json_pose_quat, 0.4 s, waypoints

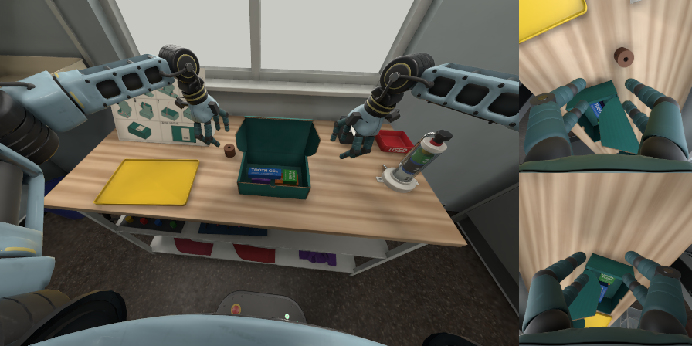R 554 -210 163, 12 17 -98, -94 -29 -16, 52, tips 18 -34 131, 19 34 131, -19 34 131, -19 -34 131. L 573 191 160, 12 -17 -98, 95 -27 16, 52, tips 19 34 131, 19 -34 131, -19 -34 131, -19 34 131. Base. Head 6 50. Camera 130 7 521, 63 6 -77, 10 -100 0
{"right": {"position": [0.554, -0.210, 0.163], "rotation": [0.102, -0.804, 0.585, 0.002], "gripper": 0.052, "thumb": [0.018, -0.034, 0.131], "index": [0.019, 0.034, 0.131], "middle": [-0.019, 0.034, 0.131], "ring": [-0.019, -0.034, 0.131]}, "left": {"position": [0.573, 0.191, 0.160], "rotation": [0.105, 0.795, 0.597, -0.003], "gripper": 0.052, "thumb": [0.019, 0.034, 0.131], "index": [0.019, -0.034, 0.131], "middle": [-0.019, -0.034, 0.131], "ring": [-0.019, 0.034, 0.131]}, "base": [0.000, 0.000, 0.000], "head": [0.098, 0.880]}

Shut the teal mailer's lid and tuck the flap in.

{"right": {"position": [0.603, -0.161, 0.177], "rotation": [0.098, -0.808, 0.581, -0.008], "ring": [-0.019, -0.035, 0.131]}, "left": {"position": [0.600, 0.154, 0.176], "rotation": [0.099, 0.801, 0.590, 0.006], "middle": [-0.019, -0.035, 0.130]}, "base": [0.000, -0.001, 0.000]}
